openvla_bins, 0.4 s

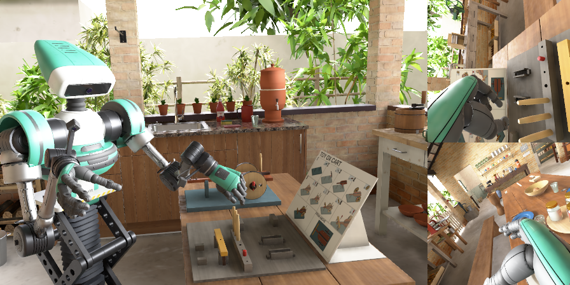R -241 109 804, 90 36 -23, -29 12 -95, 96, tips 15 -12 123, 21 106 124, 4 106 125, -13 107 122, -28 104 102. L 79 196 1242, 41 72 56, -73 -10 67, 10, tips 15 -29 124, 15 -64 126, 7 -44 74, -10 -40 66, -21 -39 59. Base. Camera 603, -4 -98 -19

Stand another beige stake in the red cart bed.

128 128 128 128 128 128 255 128 128 128 128 128 128 128 128 128 128 128 128 128 128 128 126 137 121 128 128 128 26 128 128 128 128 128 128 128 128 128 128 128 128 128 128 128 128 128 128
